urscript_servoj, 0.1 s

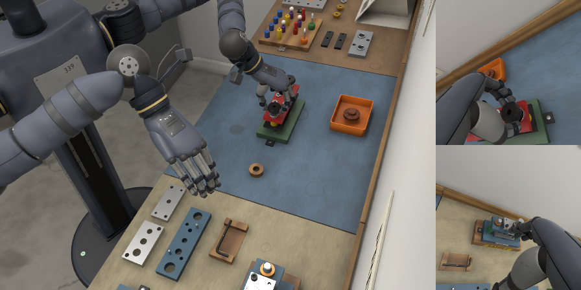R joints 103 10 -76 85 -114 97 -110, 573 36 312, 0 0 -100, 100 0 0, 96, tips 15 -12 123, 21 106 124, 4 106 125, -13 107 122, -28 104 102. L joints 95 87 -99 129 51 -81 83, 443 412 119, -1 0 -100, -79 -61 1, 30, tips 15 -24 124, 24 -68 125, 6 -69 125, -10 -43 56, -22 -42 51. Torso joints 713. Camera 1002 -218 915, -54 40 -74, 68 73 -10
servoj([1.8000, 0.1751, -1.3258, 1.4791, -1.9970, 1.6871, -1.9135]) # right
rq_move(0) # right
set_thumb([0.015, -0.012, 0.123]) # right
set_index([0.021, 0.106, 0.124]) # right
set_middle([0.004, 0.106, 0.125]) # right
set_ring([-0.013, 0.107, 0.122]) # right
set_little([-0.028, 0.104, 0.102]) # right
servoj([1.6543, 1.5136, -1.7247, 2.2450, 0.8945, -1.4161, 1.4556]) # left
rq_move(175) # left
set_thumb([0.015, -0.024, 0.124]) # left
set_index([0.024, -0.068, 0.125]) # left
set_middle([0.006, -0.069, 0.125]) # left
set_ring([-0.010, -0.043, 0.056]) # left
set_little([-0.022, -0.042, 0.051]) # left
set_torso([0.713])

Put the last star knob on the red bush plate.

servoj([1.7989, 0.1772, -1.3258, 1.4787, -1.9971, 1.6855, -1.9155]) # right
servoj([1.6319, 1.6312, -1.6962, 2.2129, 1.0226, -1.1058, 0.9430]) # left
rq_move(214) # left
set_thumb([0.016, -0.036, 0.121]) # left
set_index([0.023, -0.062, 0.123]) # left
set_middle([0.006, -0.064, 0.122]) # left
set_ring([-0.011, -0.043, 0.056]) # left
set_little([-0.022, -0.042, 0.050]) # left
